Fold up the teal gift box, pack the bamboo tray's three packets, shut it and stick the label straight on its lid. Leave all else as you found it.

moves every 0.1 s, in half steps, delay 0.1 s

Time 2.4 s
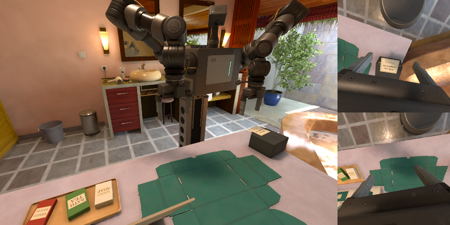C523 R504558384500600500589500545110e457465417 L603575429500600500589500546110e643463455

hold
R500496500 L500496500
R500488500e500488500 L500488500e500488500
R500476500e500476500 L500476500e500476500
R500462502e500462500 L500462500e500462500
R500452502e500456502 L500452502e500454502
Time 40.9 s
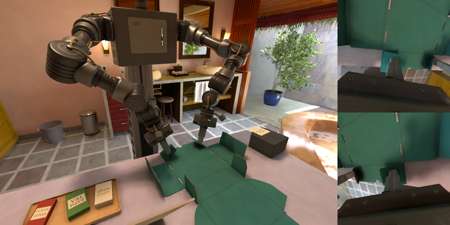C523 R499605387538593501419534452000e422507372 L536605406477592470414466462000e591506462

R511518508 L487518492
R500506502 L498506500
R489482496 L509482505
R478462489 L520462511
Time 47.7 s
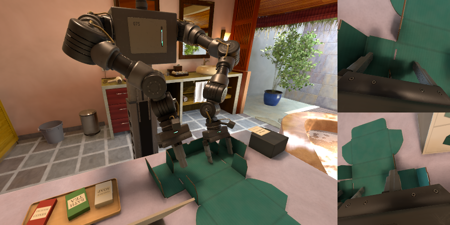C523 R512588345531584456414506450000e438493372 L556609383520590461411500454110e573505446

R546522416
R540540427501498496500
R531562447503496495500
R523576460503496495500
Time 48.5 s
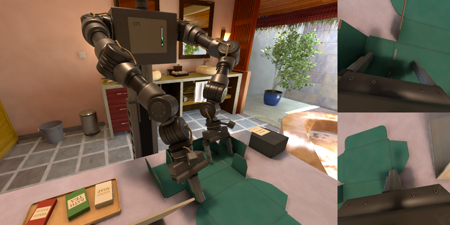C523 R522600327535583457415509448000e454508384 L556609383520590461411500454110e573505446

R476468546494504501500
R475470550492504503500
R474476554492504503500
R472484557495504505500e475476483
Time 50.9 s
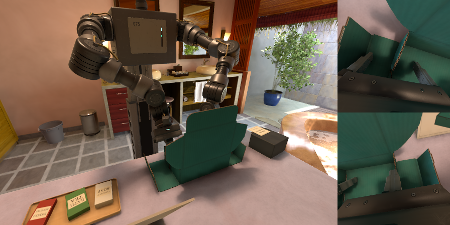C523 R504595363529576442410500456000e437505375 L555609384520590461411500454110e573505446

hold
L502522498496500499496
hold
hold
L502522498495500497496
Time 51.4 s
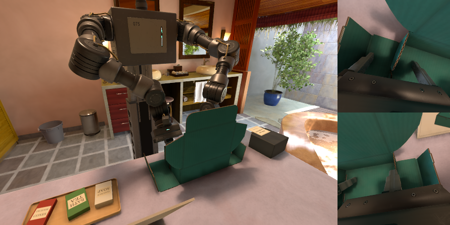C523 R504595363529576442410500456000e437505375 L555609384520590461411500454106e573505446

hold
L502522498496500499496
hold
L504522499496500499496
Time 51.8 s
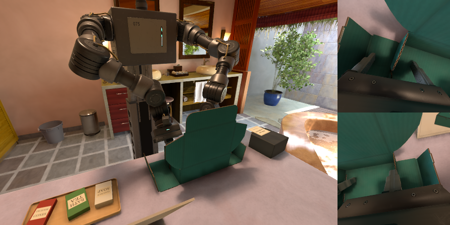C523 R504595363529576442410500456000e437505375 L555609384520590461411500454098e573505446

hold
L502522500496500499496
hold
L502522500496500499496
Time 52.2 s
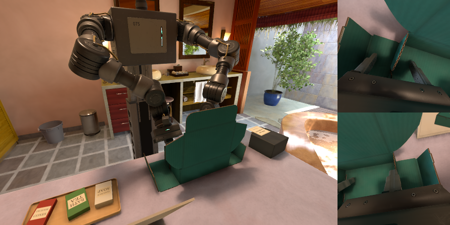C523 R504595363529576442410500456000e437505375 L556609384520590461411500454090e573505446

hold
L502522500496500499496
hold
L502522500496500499496
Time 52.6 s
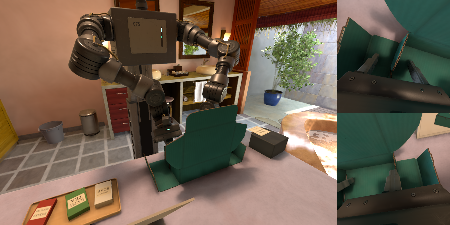C523 R504595363529576442410500456000e437505375 L556609384520590461411500454081e573505446

hold
L502522500496500499496
hold
L502522500496500499496
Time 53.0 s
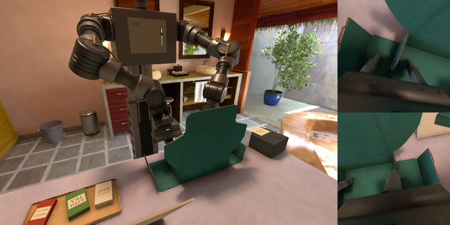C523 R504595363529576442410500456000e437505375 L556609384520590461411500454073e573505446

hold
L502522500496500499496
hold
L502522500496500499496
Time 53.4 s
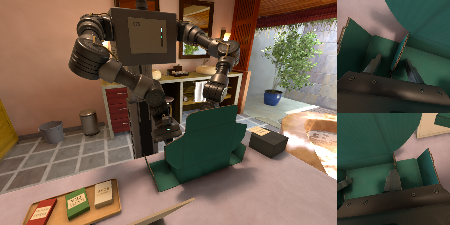C523 R504595363529576442410500456000e437505375 L556609384520590461411500454065e573505446

hold
L500522500496500499496
hold
L500522498496500499496
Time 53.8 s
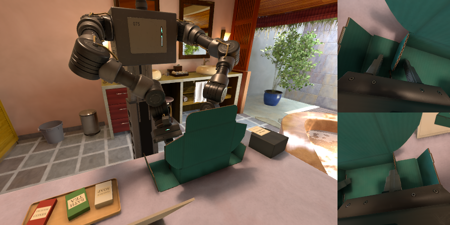C523 R504595363529576442410500456000e437505375 L556609384520590461411500454057e573505446

hold
L500522498496500499496
hold
L500522500496500499496
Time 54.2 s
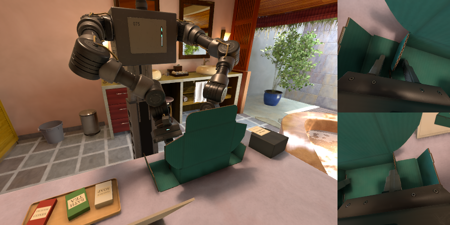C523 R504595363529576442410500456000e437505375 L556609384520590461411500454049e573505446

hold
L500522500496500499496
hold
L500522500496500499496
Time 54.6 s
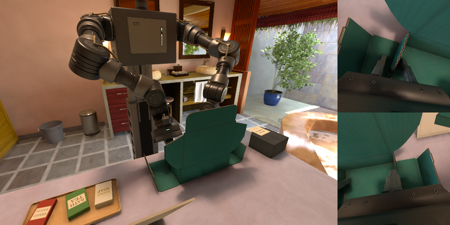C523 R504595363529576442410500456000e437505375 L556609384520590461411500454041e573505446

hold
L500522498496500499496
hold
L500522498495500497496
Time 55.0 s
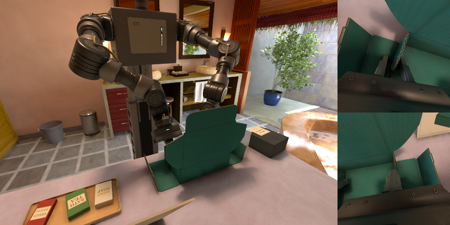C523 R504595363529576442410500456000e437505375 L556609384520590461411500454033e573505446

hold
L500522498496500499496
hold
L500522500496498499496
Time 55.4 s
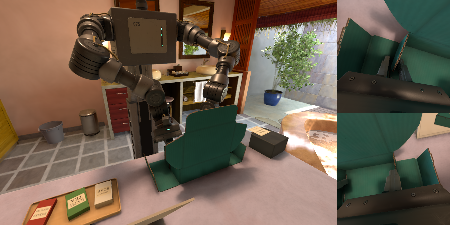C523 R504595363529576442410500456000e437505375 L556609384520590461411500455025e573505446

hold
L500522500495500497496
hold
L500522498497500496496
